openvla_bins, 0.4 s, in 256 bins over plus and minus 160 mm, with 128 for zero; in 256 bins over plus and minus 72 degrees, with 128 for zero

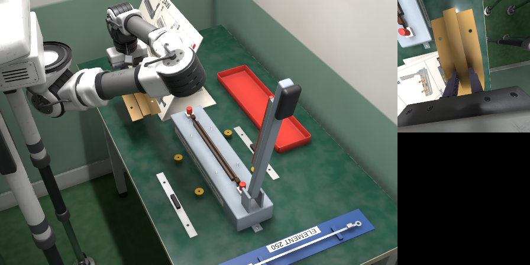R -206 -159 1480, 3 72 69, -91 31 -28, 24. Base. Camera 1055, -3 -73 -69

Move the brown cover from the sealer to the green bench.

125 172 175 128 128 128 39 128 128 128
